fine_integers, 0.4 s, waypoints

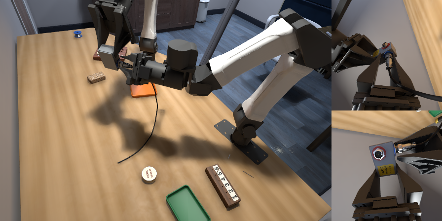R 369 -43 259, 71 52 -47, -59 81 1, 44. L 336 -20 225, 59 -81 0, 37 27 -89, 30. Camera 558 449 542, -47 -53 -70, -80 59 8
36887,-4288,25934,-6386,19869,3963,4436,33589,-1976,22546,-1371,18078,-15408,3004

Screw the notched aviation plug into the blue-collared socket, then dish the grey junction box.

36900,-4316,26003,-6366,19870,3916,3448,33662,-1840,22514,-7096,18577,-19250,3004
